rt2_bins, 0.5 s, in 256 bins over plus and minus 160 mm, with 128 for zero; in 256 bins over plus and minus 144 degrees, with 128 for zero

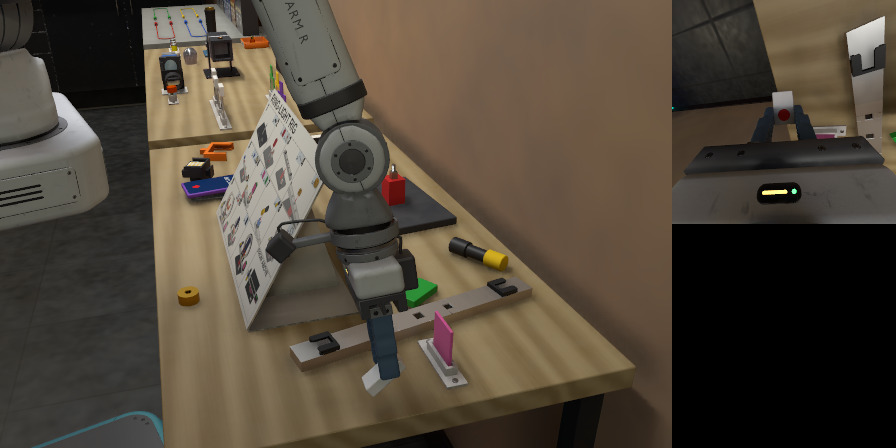R 351 -494 780, 3 -24 -97, 37 90 -21, 29. Base. Camera 31 -961 1220, 44 78 -44, 87 -50 -2

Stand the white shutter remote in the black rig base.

0 119 133 131 121 111 128 202 128 128 128
